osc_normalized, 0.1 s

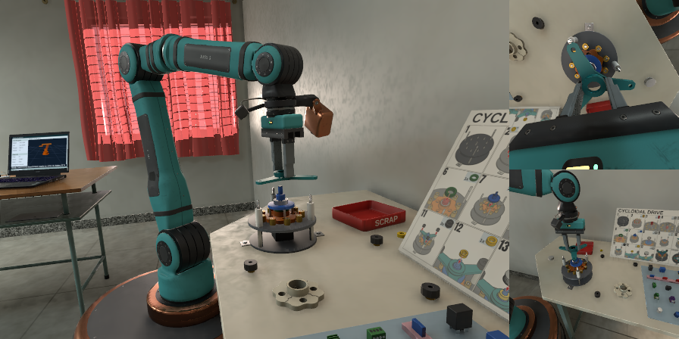R 416 -215 157, 1 1 -100, -56 83 0, 41. Camera 490 -923 282, -19 97 -17, 98 18 -6

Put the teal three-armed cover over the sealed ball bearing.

[0.001, -0.005, -0.021, 0.000, 0.000, 0.000, 0.43]
